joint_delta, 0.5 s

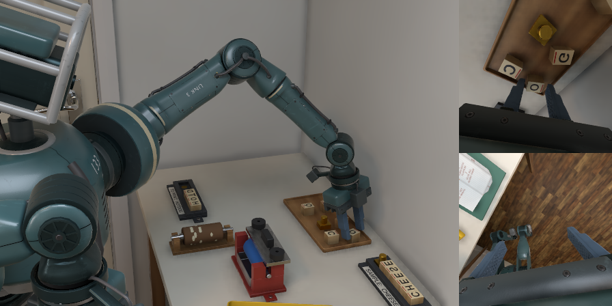R joints 151 58 -127 99 -59 103 -145, 396 -331 331, 0 0 -100, 0 -100 0, 110. L joints -43 127 -8 81 138 -35 138, 445 572 35, 20 7 -98, 42 90 15, 38. Torso joints 337. Base. Camera 744 -711 830, -39 82 -42, 90 43 0

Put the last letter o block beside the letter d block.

L488497506498498507499484 B500500500
